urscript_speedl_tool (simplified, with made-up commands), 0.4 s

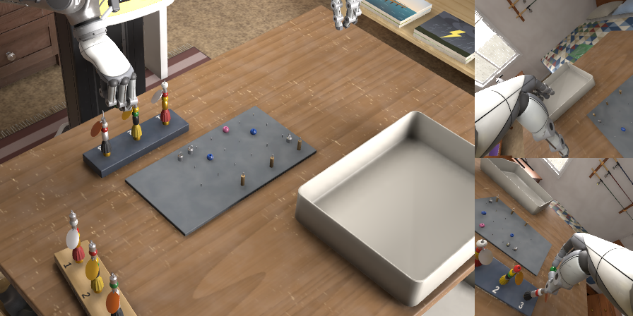R -196 1039 1224, -6 99 -10, 69 -3 -73, 2, tips 18 38 122, 19 65 123, 7 47 75, -11 45 66. L 214 880 1365, 0 100 0, -56 0 83, 104, tips 9 10 133, 25 -112 135, 6 -113 135, -11 -113 131. Camera 1203, 3 69 72, 100 -5 0

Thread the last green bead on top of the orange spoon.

right: speedl(in_tool([-0.039, -0.055, 0.024, 0.00, 0.00, 0.03]), a=5)
right: rq_move(255)
right: set_thumb([0.000, 0.000, 0.000])
right: set_index([0.000, 0.000, 0.000])
right: set_middle([0.000, 0.000, 0.000])
right: set_ring([0.000, 0.000, 0.000])
left: speedl(in_tool([0.001, 0.000, 0.000, 0.00, 0.00, 0.00]), a=5)
left: rq_move(0)
left: set_thumb([0.000, 0.000, 0.000])
left: set_index([0.000, 0.000, 0.000])
left: set_middle([0.000, 0.000, 0.000])
left: set_ring([0.000, 0.000, 0.000])
